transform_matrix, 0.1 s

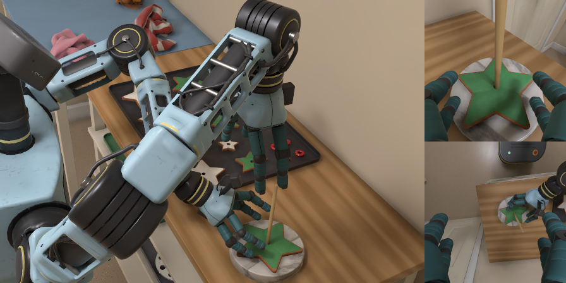R 399 -259 369, 0 0 -100, 0 100 0, 112, tips 19 -66 131, 19 66 131, -19 66 131, -19 -66 131. L 487 -151 65, 71 -46 -53, -54 -84 0, 91, tips 19 54 132, 19 -54 131, -19 -55 131, -19 55 131. Base. Camera 73 -852 912, 31 73 -61, 93 -37 4
right matrix: -1.000 -0.001 -0.003 0.399 -0.001 1.000 0.003 -0.259 0.003 0.003 -1.000 0.369; gripper: 0.112; thumb: 0.019 -0.066 0.131; index: 0.019 0.066 0.131; middle: -0.019 0.066 0.131; ring: -0.019 -0.066 0.131
left matrix: 0.446 -0.542 0.712 0.487 -0.286 -0.840 -0.461 -0.151 0.848 0.002 -0.530 0.065; gripper: 0.091; thumb: 0.019 0.054 0.132; index: 0.019 -0.054 0.131; middle: -0.019 -0.055 0.131; ring: -0.019 0.055 0.131
base: 0.000 0.000 0.000

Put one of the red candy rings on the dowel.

right matrix: -1.000 -0.001 -0.002 0.398 -0.001 1.000 0.001 -0.259 0.002 0.001 -1.000 0.369
left matrix: 0.477 -0.535 0.698 0.461 -0.297 -0.845 -0.444 -0.099 0.827 0.004 -0.562 0.079; gripper: 0.072; thumb: 0.019 0.043 0.130; index: 0.019 -0.043 0.128; middle: -0.019 -0.044 0.130; ring: -0.019 0.044 0.130
